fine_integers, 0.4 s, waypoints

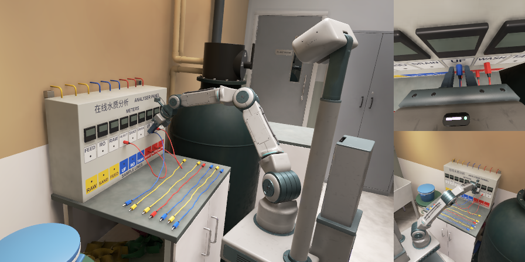R 782 -20 195, 61 16 -77, 27 -96 1, 25. Base. Camera -224 942 605, 57 -77 -28, -79 -61 7
78179,-2049,19454,-28577,-3920,-10266,2488,0,0,0

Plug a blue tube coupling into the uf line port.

77708,-2057,19970,-28559,-3924,-10302,2480,-15,0,-6
